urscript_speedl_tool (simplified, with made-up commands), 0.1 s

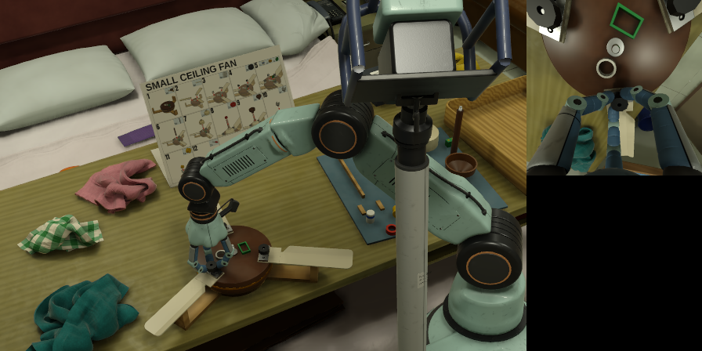R -190 1197 1092, -1 100 -1, 30 -1 -95, 16, tips 0 -8 145, 16 9 146, -19 10 146. Base. Camera 1290, -4 65 76, 100 6 0

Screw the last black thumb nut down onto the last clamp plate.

speedl(in_tool([0.020, 0.007, 0.003, 0.01, 0.01, 2.11]), a=5)
rq_move(253)
set_thumb([0.000, 0.000, 0.000])
set_index([0.000, 0.000, 0.000])
set_middle([0.000, 0.000, 0.000])
set_base([0.000, 0.000, 0.00])
